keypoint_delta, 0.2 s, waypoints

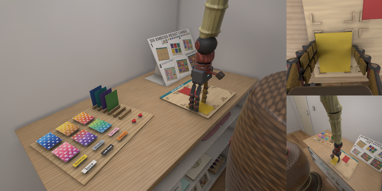R 243 461 718, 0 100 0, 71 0 70, 76. Base. Camera 489, -2 49 87, 100 5 0

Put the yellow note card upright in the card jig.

R500500499493501495507500509 B500501500
